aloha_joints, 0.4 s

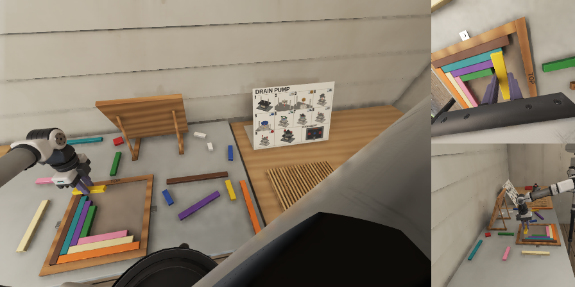R joints -58 101 107 89 78 80 92, 757 168 87, -11 5 -99, 87 -48 -12, 21. Torso joints 666. Base. Camera 236 -44 658, 57 -38 -73, -56 -83 0
[-1.016, 1.764, 1.873, 1.547, 1.353, 1.395, 1.601, 0.19, 0.666, 0.000, 0.000, 0.000]

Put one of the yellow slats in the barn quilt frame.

[-1.164, 1.826, 1.896, 1.852, 1.357, 1.391, 1.418, 0.11, 0.666, 0.000, 0.000, 0.000]
